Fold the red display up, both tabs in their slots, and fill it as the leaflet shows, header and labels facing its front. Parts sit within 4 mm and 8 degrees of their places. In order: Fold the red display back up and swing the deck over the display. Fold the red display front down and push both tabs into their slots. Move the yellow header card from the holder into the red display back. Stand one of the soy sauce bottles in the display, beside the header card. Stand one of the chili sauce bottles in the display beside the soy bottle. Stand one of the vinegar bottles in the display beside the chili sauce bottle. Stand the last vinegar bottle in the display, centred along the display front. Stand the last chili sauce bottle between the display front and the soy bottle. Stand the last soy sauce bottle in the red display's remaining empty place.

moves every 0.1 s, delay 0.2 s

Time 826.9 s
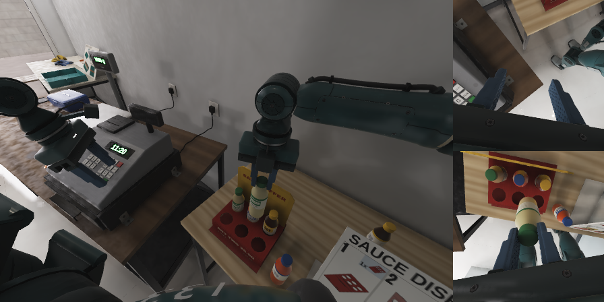C540 R518587321500600500596500472025e584529283 L425583327533594507519500402061e372544259

R499538500
R500537500e499517501
R500535500500501500500e498515502
R501531500
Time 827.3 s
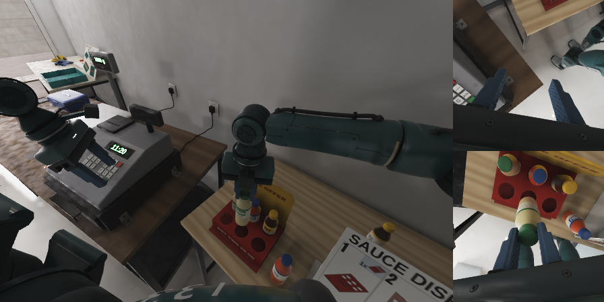C540 R511602322500600500598500482025e578538286 L425583327533594507519500402061e372544259

R501519500499501500500
hold
R500500500
hold
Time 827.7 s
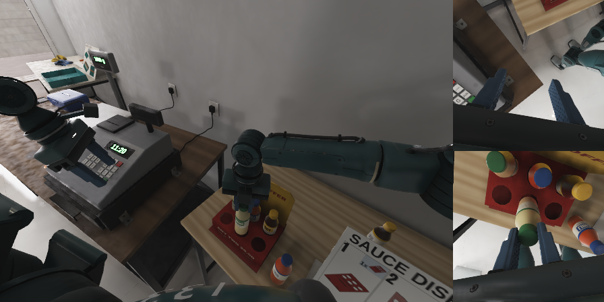C540 R511613322500600500598500481025e577544286 L425583327533594507519500402061e372544259

R501500500
R502504501
R502509501
R502512501
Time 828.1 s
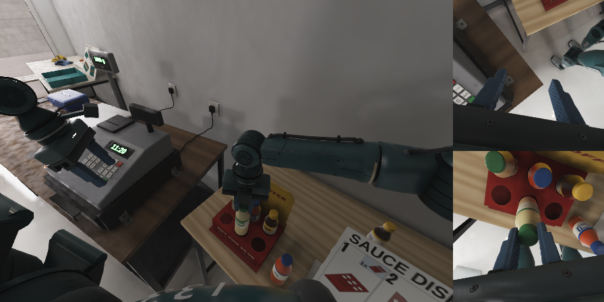C540 R512614322500600499598500480025e577544286 L425583327533594507519500402061e372544259

R501514501
R500518501
R499521500
R500519499
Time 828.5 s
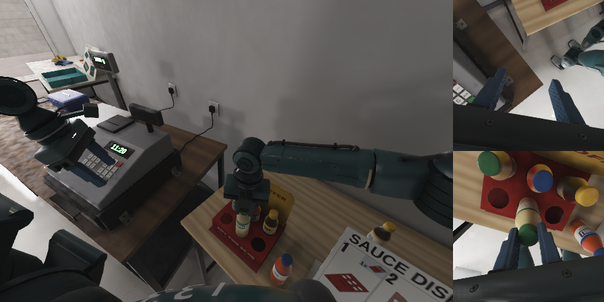C540 R512620322500600499598500480025e576547286 L425583327533594507519500402061e372544259

R500514500
R500508500
hold
hold
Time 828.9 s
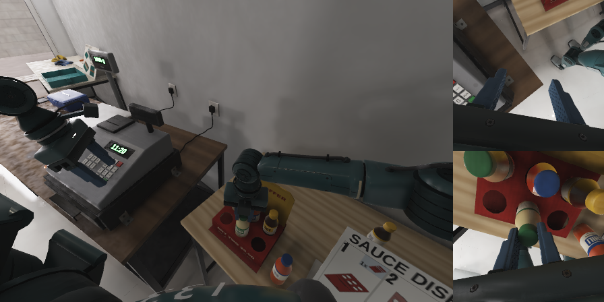C540 R512627322500600499598500480025e575551286 L425583327533594507519500402061e372544259

R500501500500500500527
hold
hold
hold
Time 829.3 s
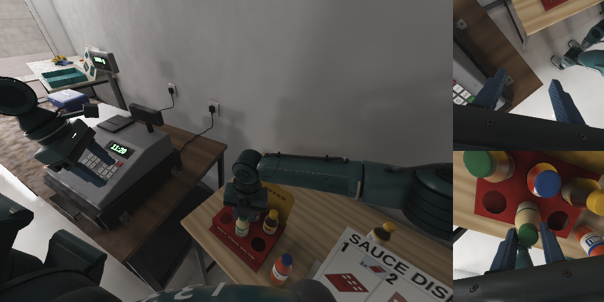C540 R512628322500600499598499480035e575552286 L425583327533594507519500402061e372544259

hold
hold
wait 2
R500485500e501489501
R501471498500499500500e506481500
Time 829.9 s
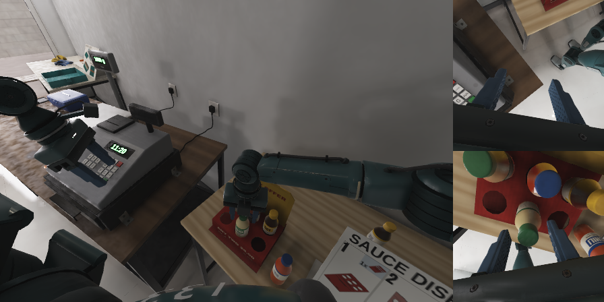C540 R512628322500600499598500480052e575552286 L425583327533594507519500402061e372544259

R509465489501494501500e519479496
R519471478500488501500e530481491
R532481465500481500500e540483485
R539492456500475500500
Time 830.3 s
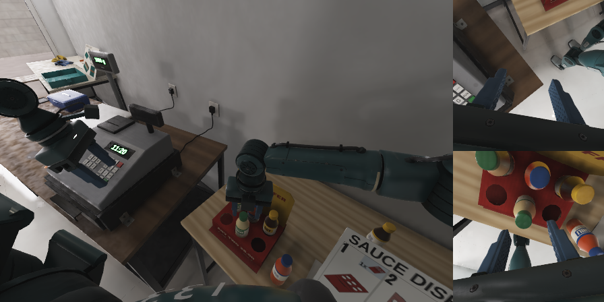C540 R515617319500600500599500486052e579546285 L425584327534594507519500402061e372544259

R542498451500473500500
R541501453499474499500
R530510465499480499500
R518517479499488500500
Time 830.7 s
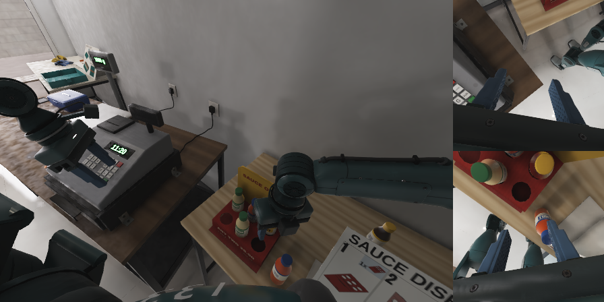C540 R529613304499600501599501516052e598541276 L425583327534594507519500402061e372544259

R508514490499494500500
hold
hold
hold
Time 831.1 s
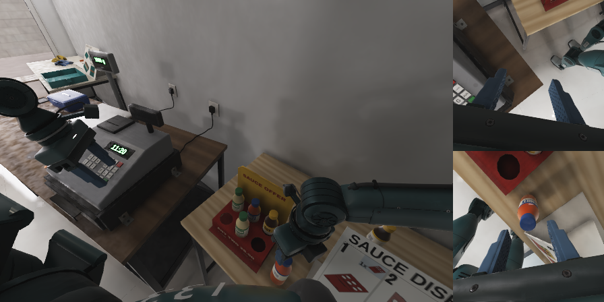C540 R538618293500600500593500537052e607543269 L425583327533594507519500402061e372544259

R500510500e498501502
R499520499500501500494
R499523499
R500520500
R500513500
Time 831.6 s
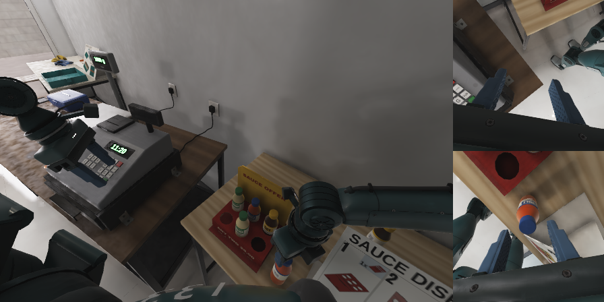C540 R538622293500600500593500536048e606543270 L425583327533594507519500402061e372544259

hold
hold
R500500500500500500493
hold
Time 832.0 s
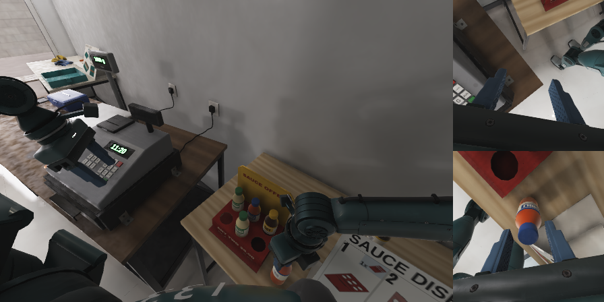C540 R537627293500600500593500536046e606547270 L425583327533594507519500402061e372544259

hold
R500500500500500500493
hold
R500500500500500500493
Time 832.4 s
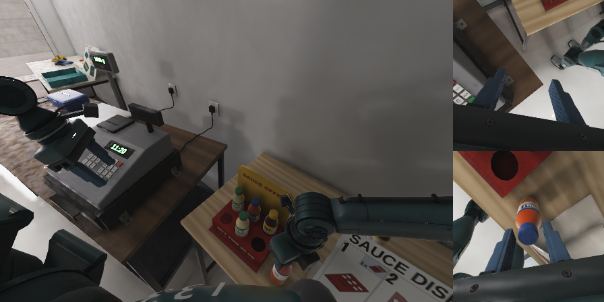C540 R537627293500600500593500536035e606547270 L425583327533594507519500402061e372544259

hold
R500500500500500500493
hold
hold
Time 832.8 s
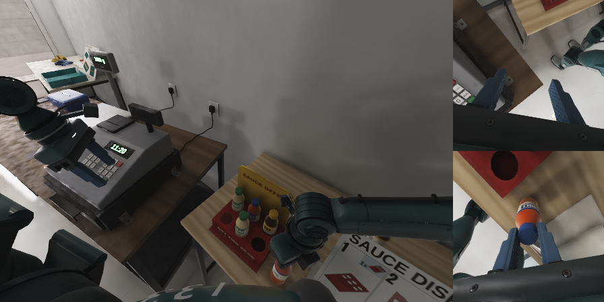C540 R537627293500600500593500536025e606547270 L425583327533594507519500402061e372544259

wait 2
R500485500
R500469500
R499458502501496500500
R498458503500491500500
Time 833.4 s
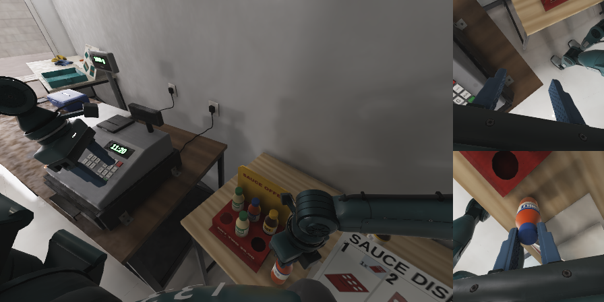C540 R537623293500600500593500536025e606546270 L425583327533594507519500402061e372544259

R496470505500480500500
R495485508500469500500e495488504
R494495510500463500500e493493506
R493498511500463500500
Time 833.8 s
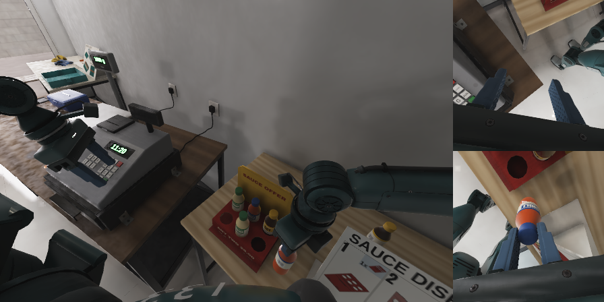C540 R536609295500600500584500554025e607538269 L425583327533594507519500402061e372544259

R493500510501463499500
R493500510501463500500
R493500510500463500500
R494500510500463500500e492499506
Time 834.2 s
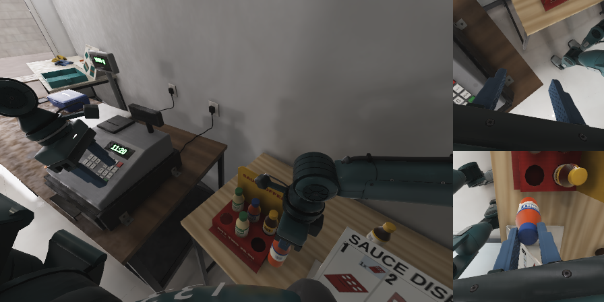C540 R534609299500600500544500590025e603537272 L425583327533594507519500402061e372544259

R494500510501462500500e491499506
R494499510501462500500e493500505
R494499509500463500500e492499505
R494499508500463500500
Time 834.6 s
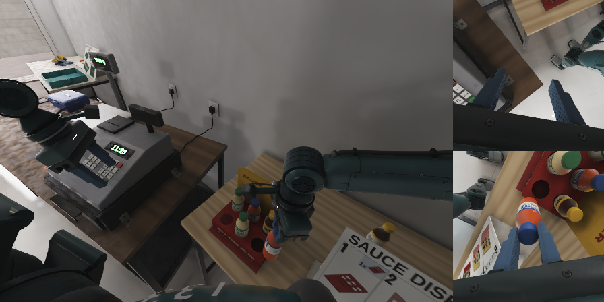C540 R531609303500600500490500600025e600537275 L425584327533594507519500402061e372544259

R494500508500463500500
R494499509501463500500
R495500509501463500500
R494500508500463500500e492500505
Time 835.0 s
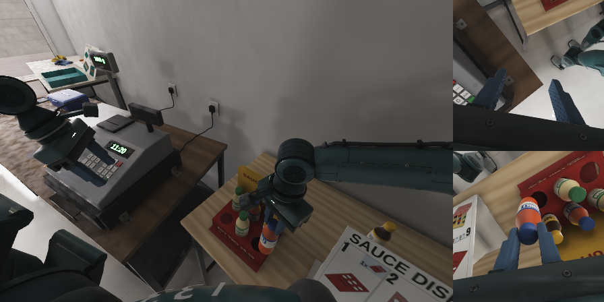C540 R528608307500600500441500580025e597536277 L425583327533594507519500402061e372544259

R494499508500462500500e491497505
R494501508501464500500
R496511506501475500500
R498519503500487500500
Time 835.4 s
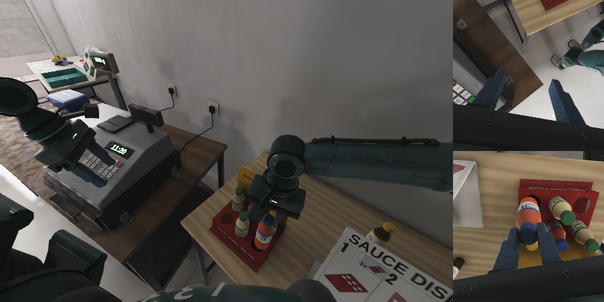C540 R526609310500600500410500544025e594537279 L425583327533594507519500402061e372544259

R499516501500495499500
hold
R500500500500500500500
hold
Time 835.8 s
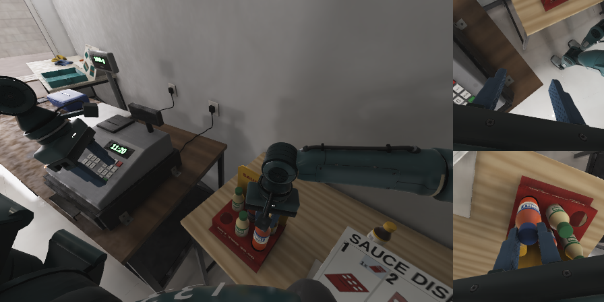C540 R525614312500600500402500520025e591540280 L425583327533594507519500402061e372544259

hold
R499504501
R499509501
R500513501
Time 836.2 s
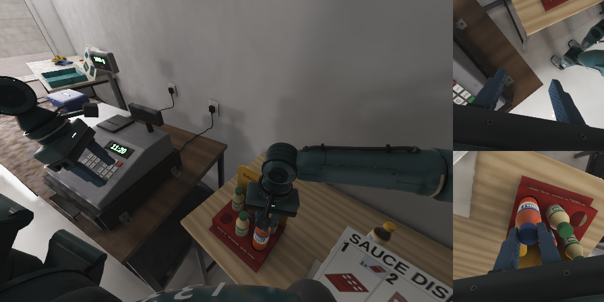C540 R525614312500600500402500521025e591540280 L425583327533594507519500402061e372544259

R501514501
R500518500
R499520500
R500519500
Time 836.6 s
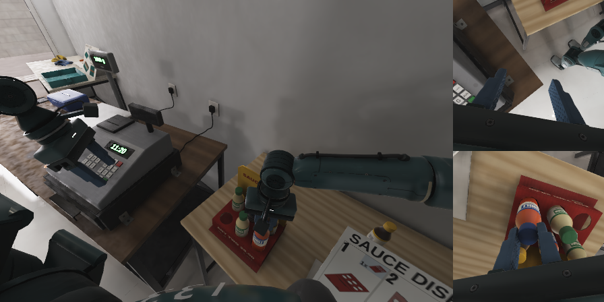C540 R525620312500600500402500521025e591543280 L425583327533594507519500402061e372544259

R500514500
R500508500
R500504499
hold
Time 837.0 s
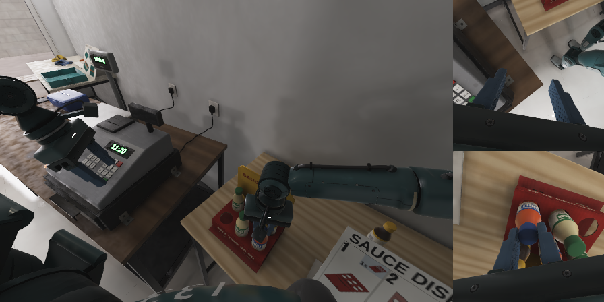C540 R525627312500600500402500521025e590548281 L425583327533594507519500402061e372544259

hold
R500504499499499500527
hold
R500502500500500500500
hold
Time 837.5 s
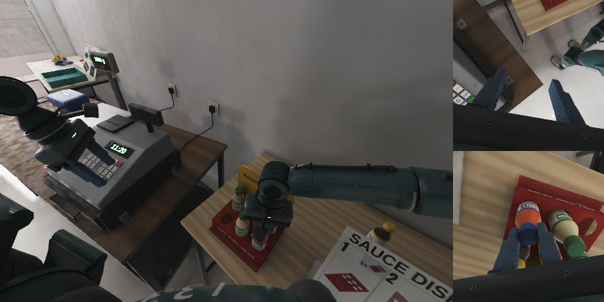C540 R525627312500600500402500521025e590548281 L425583327533594507519500402061e372544259

hold
R500500500
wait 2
R500485500e502487500
R500468500
